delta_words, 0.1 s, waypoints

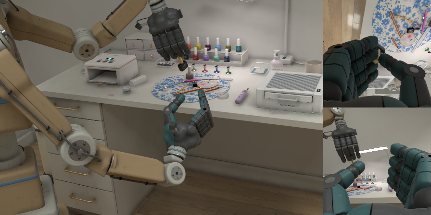R 53 588 1384, 33 -60 73, 92 5 -38, 54, tips 0 -42 180, 43 38 183, 14 38 183, -14 38 183, -43 38 183. L 17 497 1692, 29 95 6, 14 -10 98, 0, tips 0 17 178, 43 -8 183, 14 -8 183, -14 -8 183, -43 -8 183. Camera 719, -3 40 92, 100 9 0

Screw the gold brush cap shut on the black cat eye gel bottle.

R right 0 tipaway 0 open 1t500500500i500500500m500500500r500500500l500500500 L left 46 down 19 away 46 tipnear 2 ccw 19 tipright 4t500493497i500503499m500503499r500503499l500503499
